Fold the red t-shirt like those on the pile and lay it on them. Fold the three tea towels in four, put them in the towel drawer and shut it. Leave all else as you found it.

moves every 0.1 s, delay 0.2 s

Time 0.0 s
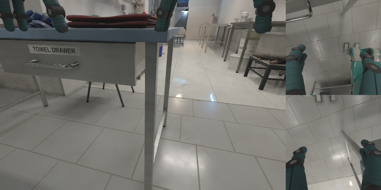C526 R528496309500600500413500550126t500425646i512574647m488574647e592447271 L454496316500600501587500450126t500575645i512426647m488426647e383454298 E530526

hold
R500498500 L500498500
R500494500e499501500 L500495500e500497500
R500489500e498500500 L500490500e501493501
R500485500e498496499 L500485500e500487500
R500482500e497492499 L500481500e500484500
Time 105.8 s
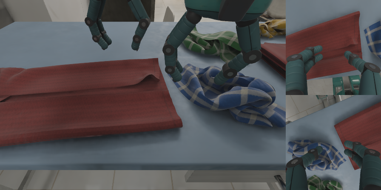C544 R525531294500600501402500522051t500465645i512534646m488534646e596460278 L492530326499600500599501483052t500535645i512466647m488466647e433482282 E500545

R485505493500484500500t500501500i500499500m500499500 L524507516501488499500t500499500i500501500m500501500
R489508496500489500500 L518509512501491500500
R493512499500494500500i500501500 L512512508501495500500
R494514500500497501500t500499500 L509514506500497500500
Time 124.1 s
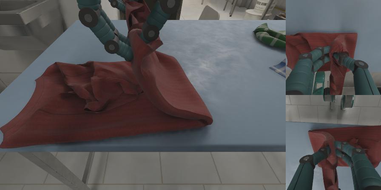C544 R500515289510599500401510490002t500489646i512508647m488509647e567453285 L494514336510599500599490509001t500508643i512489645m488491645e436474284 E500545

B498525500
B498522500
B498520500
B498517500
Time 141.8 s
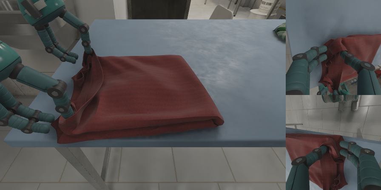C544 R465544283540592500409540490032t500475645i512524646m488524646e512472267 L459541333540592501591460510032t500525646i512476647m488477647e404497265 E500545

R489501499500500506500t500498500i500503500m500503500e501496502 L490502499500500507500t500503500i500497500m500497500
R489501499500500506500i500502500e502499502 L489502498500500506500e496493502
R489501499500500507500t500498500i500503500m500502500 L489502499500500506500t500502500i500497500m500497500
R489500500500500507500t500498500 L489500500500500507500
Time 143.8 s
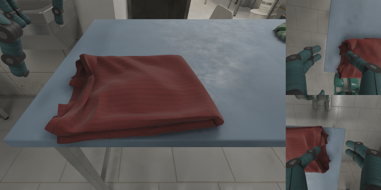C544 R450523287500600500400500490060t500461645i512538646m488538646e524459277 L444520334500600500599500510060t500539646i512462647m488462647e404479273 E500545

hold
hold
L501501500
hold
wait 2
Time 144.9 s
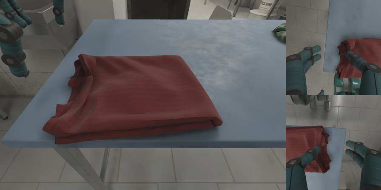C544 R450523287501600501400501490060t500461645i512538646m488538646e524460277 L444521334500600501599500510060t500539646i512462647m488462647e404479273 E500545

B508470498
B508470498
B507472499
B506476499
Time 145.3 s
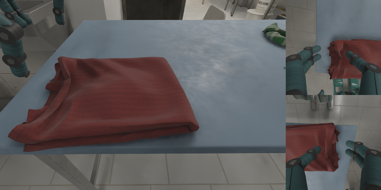C544 R450523287500600501400500490060t500461645i512538646m488538646e522460276 L444520334500600501599500510060t500539646i512462647m488462647e402479272 E500545

B505482499
B503490500
hold
R498500499
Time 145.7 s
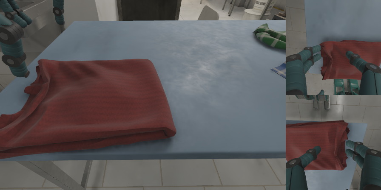C544 R450523287500600501400500490060t500461645i512538646m488538646e523460277 L444520334500600501599500510060t500539646i512462647m488462647e403479273 E500545

hold
hold
hold
hold
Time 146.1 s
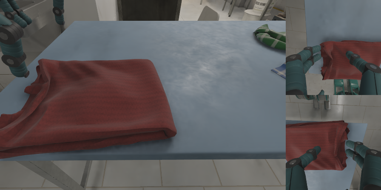C544 R450523287500600501400500490060t500461645i512538646m488538646e524460277 L444520334500600501599500510060t500539646i512462647m488462647e405479273 E500545

hold
R505500500m500501500 L505500500500507500500
R511500500t500499500i500501500 L510500500500515500500t500501500i500499500m500499500
R513500501 L513501500500517500500
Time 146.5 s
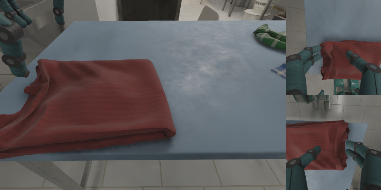C544 R451523287500600501400500490060t500461645i512538646m488538646e524460277 L444521334500600501600500509060t500539646i512462647m488462647e405479273 E500545

R513500501m500501500 L512501500500517500500
R513500500500499500500i500501500 L511501500500518500500i500499500
R512500500t500499500m500501500 L511501500500518500500t500501500m500499500
R512500501i500501500 L512501499500517500500i500499500
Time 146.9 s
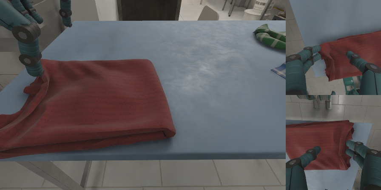C544 R456523287500600501401500490061t500460645i512538646m488538646e530460279 L450521334500600501598500483061t500540646i512462647m488461647e407479274 E500545

R512500500i500501500m500501500 L512501499500517500500i500499500m500499500
R513500500i500501500 L512501500500517500500m500499500
R513500500t500499500i500502500m500502500 L512501500500517500500t500501500i500499500m500499500
R513500501500499500500 L512501500499517500500i500499500m500499500
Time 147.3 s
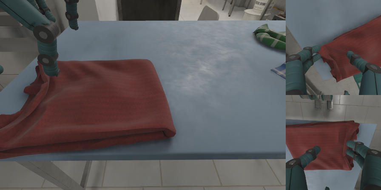C544 R461523287500600501401500489062t500459645i512539646m488539646e535460282 L455521334500600501590500457063t500541646i512461647m488461647e410478276 E500545

R512501501t500499500 L512501500499517500500t500501500i500498500m500499500
R512501501 L512501500500517499500m500499500
R512500501t500499500 L512501500500518499500t500501500m500498500
R512499500 L512501500500518500500m500499500
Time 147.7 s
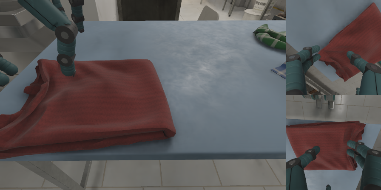C544 R467523287500600501401500488065t500459645i512540646m488540646e541460283 L460522334500600500576500435064t500541646i512460647m488460647e413478278 E500545

R513500500t500499500i500501500m500501500 L512501500500517500500t500501500i500499500m500499500
R513501500499499500500 L512501500500517500500m500499500
R512500501t500499500i500502500m500502500e511496502 L511501500500517500500t500501500i500499500
R512499500 L511501500500517500500m500499500
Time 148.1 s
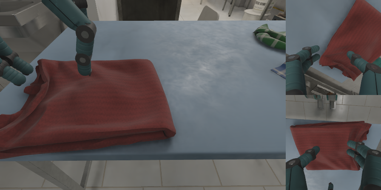C544 R473523287500600501401500488066t500458645i512541646m488541646e547460285 L466522334500600500556500417066t500542646i512459647m488459647e416478279 E500545

R512500500t500499500 L512501499500517500500t500501500i500499500m500499500
R512501500 L512501499500517500500
R512500501500499499500t500499500 L512501500500517500500t500501500i500499500m500499500
R513500501 L512501500500517500500m500499500e507495503
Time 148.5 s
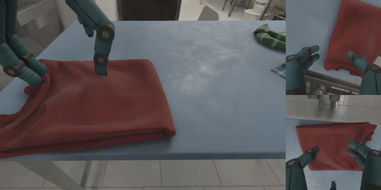C544 R478523288499600500401500487068t500457645i512542646m488542646e552459285 L471523334500600500532500405068t500543646i512458647m488458647e420477280 E500545

R513501501500500500500 L512501500500517500500
R512502500500500501500 L511502500499517500500
R512504500 L512504499499518500500
R512505500500500501500 L513505499499518501500
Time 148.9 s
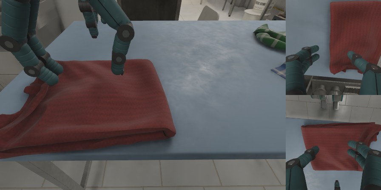C544 R484523288500600500401500487069t500456645i512542646m488542646e557459286 L476523334500600500506500400069t500543646i512458647m488458647e423475281 E500545

R511504500500500502500 L512505499499518501500
R512504500 L512504498499518501500
R512505500500500501500 L512505498499517501500
R511505500500500501500 L512505499499517501500
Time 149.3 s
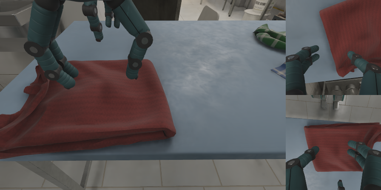C544 R489525288497600500401498487069t500456645i512542646m488542646e564460286 L481525333498600499479498402069t500543646i512458647m488458647e428475283 E500545

R511505500500500501500 L513504499499518501500
R512504500500500502500 L513504499499518501500
R512504500 L513505499499518501500
R512504500500500501500 L512505499499517501500
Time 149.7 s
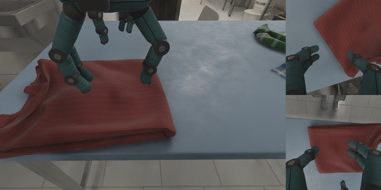C544 R494527288496600500401496487069t500456645i512542646m488542646e570462285 L487527333496600498453496412069t500543646i512458647m488458647e434475283 E500545

R511505500500500501500 L512504498499517501500
R511505500500500502500 L512504499499518501500
R512504500 L513504499499518501500
R512504500499500501500 L513505499499517501500
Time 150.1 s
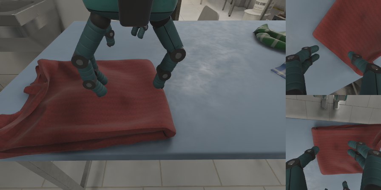C544 R499529288493600501401494487069t500456645i512542646m488542646e576463284 L492529332494600498431494428069t500543646i512458647m488458647e440475284 E500545

R512505500499500501500 L512505498499517501500
R511505500500500502500 L512505499499518501500
R512505500 L512504499499518501500
R512505500500500501500 L513504498499518501500
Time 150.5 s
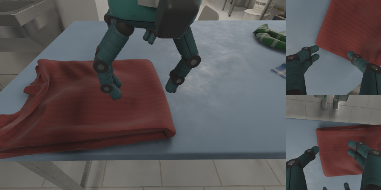C544 R504531288491600500401491487069t500456645i512542646m488542646e583465283 L498532332491600498415491449069t500543646i512458647m488458647e446475284 E500545

R511504500500500501500 L513505498499518501500
R511504500500500502500 L512505499499518501500
R511506500 L511505499499516501500
R507510501 L507509499499510501500
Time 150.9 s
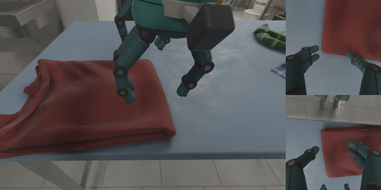C544 R509533288489599500401489487069t500456645i512542646m488542646e589466281 L503534331489599499404489474069t500543646i512458647m488458647e452475284 E500545

R502514500e501505499 L503514500e505503499
R500517500e499506500 L500518500e502505499
R499516500 L500516500e501506498
R499509500 L500509500e501505498
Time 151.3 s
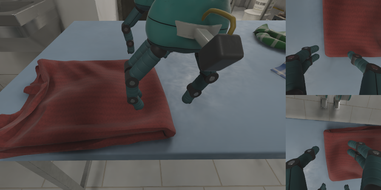C544 R512539288488599500402488487069t500456645i512542646m488542646e592469280 L506539331488599500402488487069t500543646i512458647m488458647e456476283 E500545

L500503500
R501500500
hold
hold
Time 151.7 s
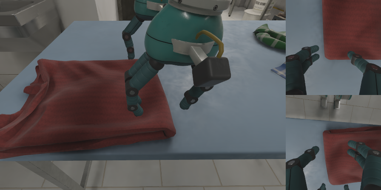C544 R512542288488599500402488487069t500456645i512542646m488542646e591470280 L506542331488599500402488487069t500543646i512458647m488458647e457477282 E500545

hold
L500499500
R500499500 L499498500
hold
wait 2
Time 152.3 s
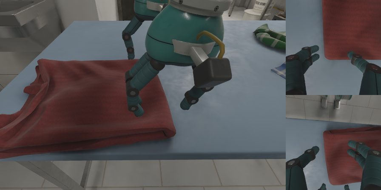C544 R512542288488599500402488487069t500456645i512542646m488542646e591470280 L506541331488599500402488486069t500543646i512458647m488458647e456477283 E500545

R500505501 L500505500
R499510502 L500510500
R499512502 L500513499
R500511502 L500512500
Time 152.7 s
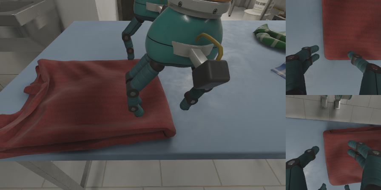C544 R512544288488599500402489487069t500456645i512542646m488542646e591471279 L506544331488599499402488486069t500543646i512458647m488458647e457478282 E500545

R499511502 L499512500
R499512501 L499511500
R500510500 L500509500
R500507500 L500507500
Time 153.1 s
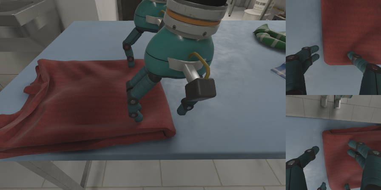C544 R511548289488599500402488487069t500456645i512542646m488542646e591474279 L505548331488599499402488486069t500543646i512458647m488458647e457480282 E500545

R500505501 L500506500
R500505500 L500505500
R500503500
hold
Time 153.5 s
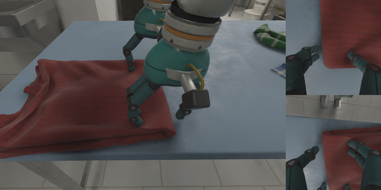C544 R512551289488599500402489487069t500456645i512542646m488542646e590476279 L505551331488599499402488486069t500543646i512458647m488458647e458482281 E500545

hold
Lt500501500
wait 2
Rt500504500i500495500m500496500 Lt500496500i500504500m500504500
Rt500505500m500495500 Lt500495500i500505500m500505500
R499500500t500505500i500495500m500495500 L499501500i500505500m500505500
Rt500505500i500495500m500495500 Lt500495500i500505500m500505500
Rt500505500i500495500m500495500 Lt500495500i500505500m500505500
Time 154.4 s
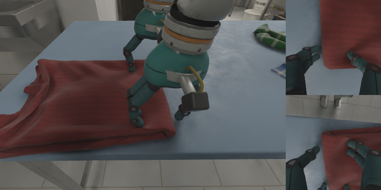C544 R511552289488599500402488487063t500459645i512540646m488540646e590476279 L505552331488599500402488486064t500542646i512460647m488460647e458482281 E500545

Rt500505500i500495500m500495500 Lt500495500i500505500m500505500
Rt500505500i500495500m500495500 Lt500495500i500505500m500505500
Rt500505500i500495500m500495500 Lt500495500i500505500m500505500
Rt500505500i500495500m500495500 Lt500495500i500505500m500505500
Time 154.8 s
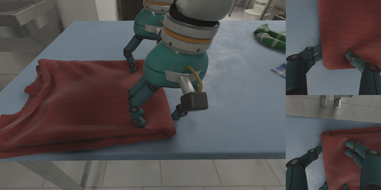C544 R511552289488599500402488487053t500465645i512536646m488534646e590476279 L505552331488599500402488486054t500537646i512466647m488466647e458482281 E500545

Rt500505500i500495500m500495500 Lt500494500i500505500m500505500
Rt500505500i500495500m500495500 Lt500494500i500505500m500505500
Rt500505500i500495500m500495500 Lt500494500i500505500m500505500
Rt500505500i500495500m500495500 Lt500494500i500505500m500505500
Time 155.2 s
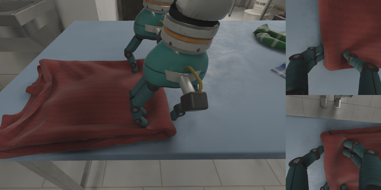C544 R511552289488599500402488487043t500471645i512531647m488529646e590476279 L505552331488599500402488486044t500532646i512471647m488471647e458482281 E500545

Rt500505500i500495500m500495500 Lt500493499i500505500m500506500
Rt500505500i500495500m500495500 Lt500493499i500505500m500506500
Rt500505500i500495500m500495500 Lt500493500i500505500m500506500
Rt500505500i500494500m500495500 Lt500494500i500506500m500506500
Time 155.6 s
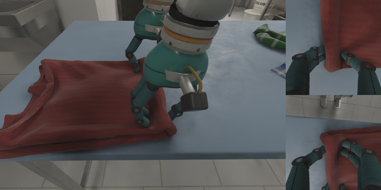C544 R511552289488599500402488487032t500476645i512527647m488524646e590476279 L505552331488599500402488486033t500527646i512477647m488477647e458482281 E500545

Rt500505500i500494500m500495500 Lt500494500i500506500m500506500
Rt500505500i500494500m500495500 Lt500493499i500506499m500506499
Rt500506500i500494500m500495500 Lt500493499i500506499m500506499
R500501500t500506500i500494500m500494500 Lt500498499i500506499m500506499
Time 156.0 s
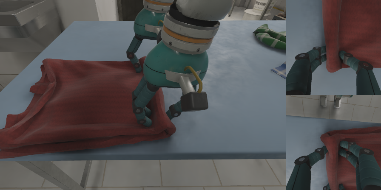C544 R511552289488599500402488487022t500481646i512522647m488519647e590476279 L505552331488599500402488486022t500522646i512482647m488483647e458482281 E500545

Rt500506499i500493499m500494499 Li500505500m500505500
Rt500507499i500493499m500493499 Li500505500m500505500
Rt500507499i500493499m500493499 Li500505500m500505500
Rt500502499i500493499m500493499 Li500506500m500506500
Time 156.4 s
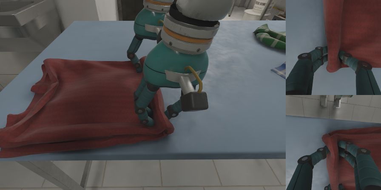C544 R511552289488599500402488487014t500486646i512517648m488516647e590476279 L505552331488599500402488486016t500520646i512487647m488488647e458482281 E500545

Ri500493499m500498499 Li500506499m500506499
Ri500492499 Lt500498499i500507499m500507499
Ri500492499 Li500507499m500507499
Rt500507497i500494497m500493497 Lt500498499i500507499m500507499
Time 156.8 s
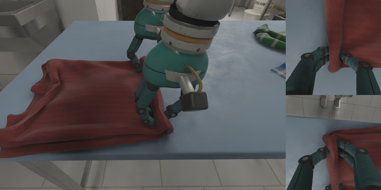C544 R511552289488599500402488487012t500486647i512514648m488515648e590476279 L505552331488599500402488486013t500521646i512491647m488491647e458482281 E500545

Rt500517493i500487494m500486495 Lt500498499i500505499m500504499
Rt500525487i500481490m500479491 Lt500488496i500508496m500509496
Rt500526486i500479490m500479491 Lt500478492i500515492m500515492
Lt500471487i500520488m500520488
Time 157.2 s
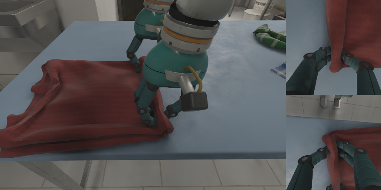C544 R511552289488599500402488487008t500487646i512512647m488513647e590476279 L505552331488599500402488487011t500524646i512495648m488495648e458482281 E500545

Li500519490m500519489
R500501500 Lt500474488
R500502500 L499501501
R499502500
L499501500
L498501500
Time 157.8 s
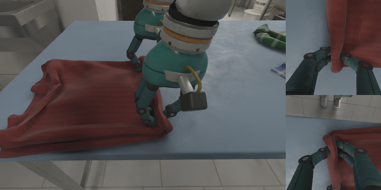C544 R511552289488599500402488487006t500488645i512511647m488512646e590476279 L505552331488599500402488486006t500520645i512496646m488497646e458482281 E500545

R499502500
hold
R499502500 L499502500
hold
